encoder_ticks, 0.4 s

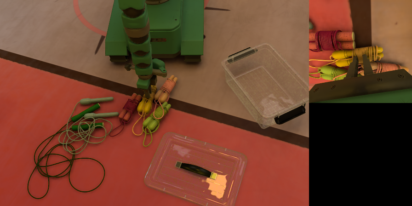R joints 0 37 1 18 -4 -2 -76, 458 -12 41, 5 0 -100, -98 19 -5, 15. Torso joints 15. Camera 1453 232 1364, -58 -13 -81, -8 99 -10
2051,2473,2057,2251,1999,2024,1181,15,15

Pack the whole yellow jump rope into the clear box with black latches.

2029,2436,2073,2288,1995,2010,1177,9,15
